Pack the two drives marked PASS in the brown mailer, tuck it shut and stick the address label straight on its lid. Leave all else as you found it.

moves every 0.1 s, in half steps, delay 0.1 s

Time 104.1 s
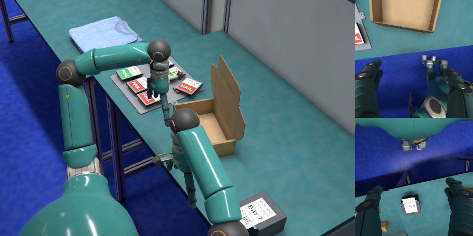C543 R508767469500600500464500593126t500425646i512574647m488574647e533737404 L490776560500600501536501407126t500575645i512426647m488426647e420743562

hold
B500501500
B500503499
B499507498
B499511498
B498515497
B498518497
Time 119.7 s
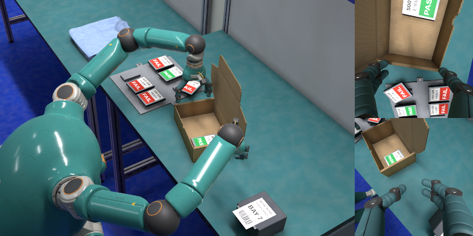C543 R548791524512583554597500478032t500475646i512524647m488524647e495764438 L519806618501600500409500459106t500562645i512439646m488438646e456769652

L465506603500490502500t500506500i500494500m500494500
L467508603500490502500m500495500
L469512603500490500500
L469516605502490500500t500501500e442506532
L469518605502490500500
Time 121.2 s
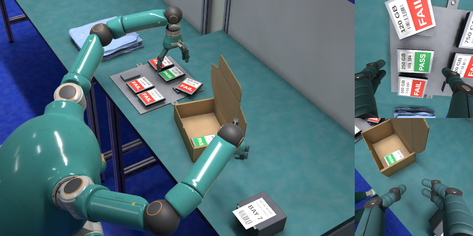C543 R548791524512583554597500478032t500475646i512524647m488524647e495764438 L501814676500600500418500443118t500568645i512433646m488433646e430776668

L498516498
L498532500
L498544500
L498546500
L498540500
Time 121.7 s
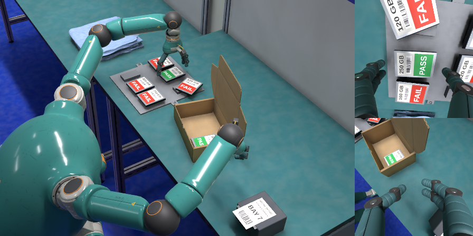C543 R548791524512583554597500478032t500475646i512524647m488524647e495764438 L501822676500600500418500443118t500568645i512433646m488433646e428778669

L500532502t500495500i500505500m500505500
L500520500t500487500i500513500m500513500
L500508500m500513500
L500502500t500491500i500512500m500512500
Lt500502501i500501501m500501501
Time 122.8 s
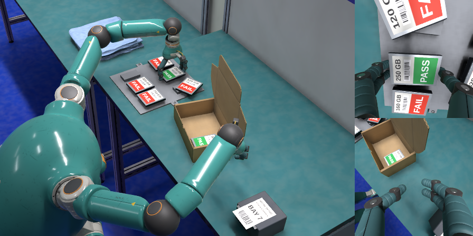C543 R548791524512583554597500478032t500475646i512524647m488524647e495764438 L501827676500600500418500443094t500557647i512446647m488446647e427779670

L502462496i500523499
L508446479500502500500e509482491
L515444455500506500500e519478488
L521454428500510500500
L528468404500512500500
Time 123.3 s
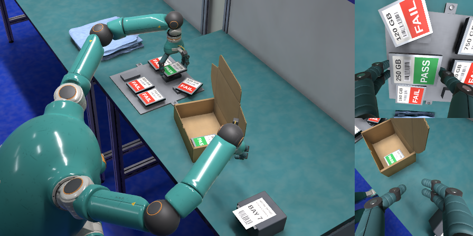C543 R548791524512583554597500478032t500475646i512524647m488524647e495764438 L504815667500600500415500447094t500558646i512447647m488447647e431775667

L531476395500512500500
L533476393500512500500
L531476395500512500500e551484471
L531478395500512500500e552482467
L533480393500512500500e556484461
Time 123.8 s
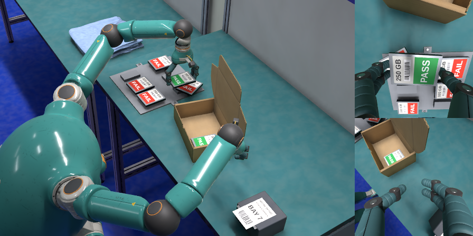C543 R548791524512583554597500478032t500475646i512524647m488524647e495764438 L511809642500600500410500456094t500558646i512447647m488447647e441773663

L535484393498512500500e561484456
L537492395498514500500
L537498395498514500500
L537502395500512500500
L536500401500510500500
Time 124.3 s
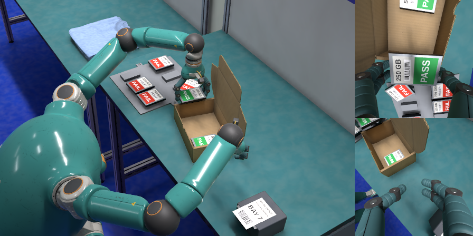C543 R548791524512583554597500478032t500475646i512524647m488524647e495764438 L522807611500600500405500468094t500558646i512447647m488447647e461769647

L528500420500510500500
L520500446
L511500471498504500500
L505500486
hold
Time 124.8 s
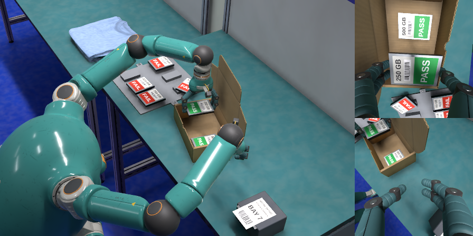C543 R548791524512583554597500478032t500475646i512524647m488524647e495764438 L527807597500600500404500473094t500558646i512447647m488447647e468769639

L500500498
hold
hold
L506516503
L512538505e502512504
L510570505e503524510
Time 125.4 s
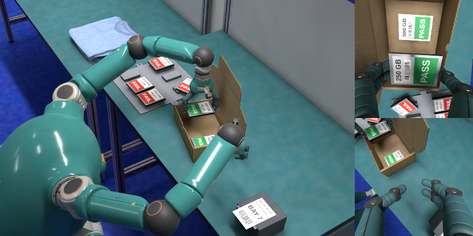C543 R548791524512583554597500478032t500475646i512524647m488524647e495764438 L528809597500600500404500473094t500558646i512447647m488447647e469770639

L504586502e502534516
L500578500
L500558500
L500538500
L500524500t500479500i500517500m500516500
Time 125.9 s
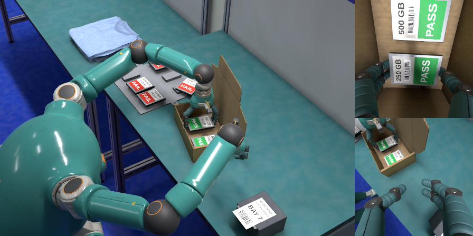C543 R548791524512583554597500478032t500475646i512524647m488524647e495764438 L529828598500600500404500473094t500558646i512447647m488447647e469778642

L500512500t500493501i500506501m500506501
L498508500t500501500i500499500m500499500
Lt500502500i500498500m500498500
Lt500502500i500496500m500496500
Lt500503500i500495500m500495500
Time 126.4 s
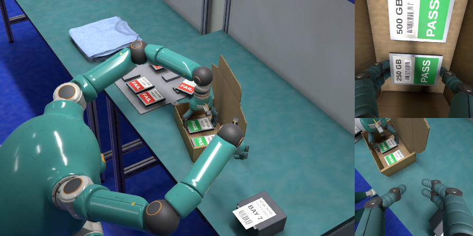C543 R548791524512583554597500478032t500475646i512524647m488524647e495764438 L528829598501600500404501473099t500561645i512445647m488445647e469778642

Lt500503500i500492500m500493500
Lt500502500i500492500m500492500
Lt500499500i500492499m500492499
L502504502t500499500i500497499
L502492502i500501500m500494499
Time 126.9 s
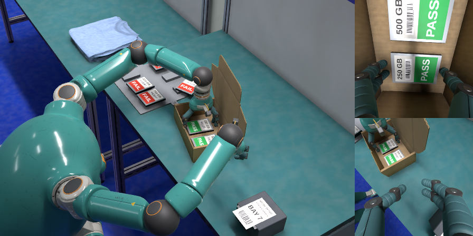C543 R548791524512583554597500478032t500475646i512524647m488524647e495764438 L529830598501600500404501473108t500563645i512436646m488438646e469778642

L502472500
L500440498m500501500
L500418498500500500500m500503501
L500408500i500501500m500504501
L500414500t500496500i500504500m500505500
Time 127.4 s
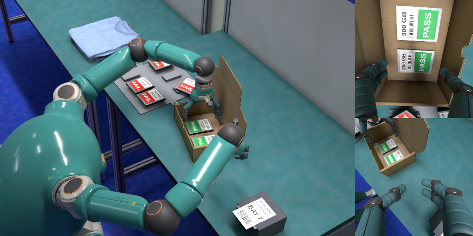C543 R548791524512583554597500478032t500475646i512524647m488524647e495764438 L529816598500600500404500473108t500563645i512438647m488437646e469774640

L500432500t500489500i500512500m500512500
L500456500t500489500i500512500m500512500e497474486
L500480500t500492500i500512500m500512500
Lt500495500i500512500m500512500
Lt500496500i500512500m500512500
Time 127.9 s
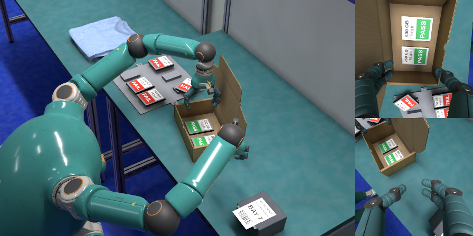C543 R548791524512583554597500478032t500475646i512524647m488524647e495764438 L529803598500600500404500473081t500551645i512453647m488453647e469767636

L502500500t500494500i500512500m500512500
Lt500492500i500512500m500512500
L500500500t500491500i500512500m500512500
Lt500491500i500512500m500512500
Lt500489500i500505500m500505500
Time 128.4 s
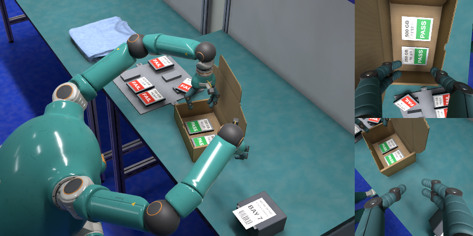C543 R548791524512583554597500478032t500475646i512524647m488524647e495764438 L529803598500600500404500473053t500541645i512471647m488470647e469767636

Lt500488500i500505500m500505500
Lt500488500i500503500m500503500
Lt500498499i500504499
Lt500491498i500510498m500510498
Lt500498500i500501500m500501500
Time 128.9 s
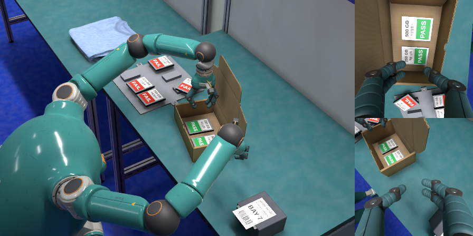C543 R548791524512583554597500478032t500475646i512524647m488524647e495764438 L529803598500600500404500473036t500529645i512476646m488475647e469767636

Lt500490498i500505498m500506498 B499503500
Lt500500501i500496501m500497501 B497509500
Lm500497501 B495516500
B493522499
B492527499
